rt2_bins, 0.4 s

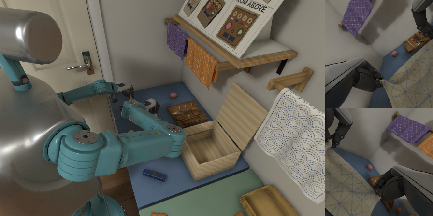R 560 -34 81, 37 -1 -93, 93 -1 37, 0, tips 13 48 121, 22 52 124, 4 56 125. L 582 161 81, 37 -3 -93, -93 8 -37, 0, tips 13 -47 123, 22 -51 126, 4 -49 126. Base. Camera -18 -554 807, 59 46 -67, 63 -78 2

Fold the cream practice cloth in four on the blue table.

0 145 127 114 128 120 128 255 128 128 128 128 128 128 128 128 128 144 128 114 128 120 128 255 128 128 128 128 128 128 128 128 128 128 128 128
